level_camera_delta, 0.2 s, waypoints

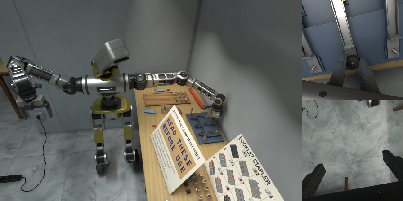R -563 686 700, 0 100 0, 99 0 16, 110. L 483 954 963, 0 100 0, 28 0 96, 23. Base. Camera 1009, 2 63 78, 100 -4 0

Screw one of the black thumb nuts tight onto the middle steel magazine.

R500500501 L500502500500523500508 B500500500
